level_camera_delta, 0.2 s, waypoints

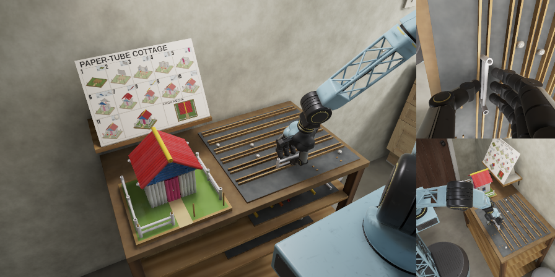R 296 812 909, -11 96 25, -40 -27 88, 18, tips 0 -22 176, 30 19 178, 0 19 178, -30 19 178. Base. Camera 870, -2 62 79, 100 3 0

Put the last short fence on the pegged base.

R500500500500500500491t500505500i500494500m500495500r500495500 B500500500
